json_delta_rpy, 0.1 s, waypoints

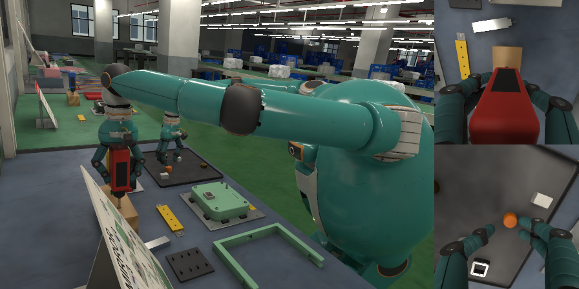R 570 -257 50, 0 -1 -100, 63 78 0, 36, tips 0 -27 146, 12 27 147, -12 26 147. L 647 147 159, 1 0 -100, 88 48 1, 36, tips 0 26 145, 12 -27 146, -12 -27 146. Base. Camera 447 816 483, -5 -95 -31, -100 2 9

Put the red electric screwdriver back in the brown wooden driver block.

{"right": {"position": {"x": 0.8, "y": 0.3, "z": 4.2}, "rotation": {"roll": 0.1, "pitch": -0.3, "yaw": -0.2}, "thumb": {"thumb_x": 0.0, "thumb_y": 0.2, "thumb_z": 0.2}, "index": {"index_x": 0.0, "index_y": 0.0, "index_z": 0.1}, "middle": {"middle_x": 0.0, "middle_y": 0.0, "middle_z": 0.1}}, "left": {"position": {"x": 0.7, "y": -0.2, "z": -5.8}, "rotation": {"roll": -0.2, "pitch": -0.4, "yaw": -0.1}, "grip": 0.17, "thumb": {"thumb_x": 0.0, "thumb_y": -26.8, "thumb_z": -11.8}, "index": {"index_x": 0.0, "index_y": 22.3, "index_z": -6.3}, "middle": {"middle_x": 0.0, "middle_y": 20.9, "middle_z": -6.4}}, "base": {"forward": 0.2, "left": 0.4, "turn_left": 0.0}}
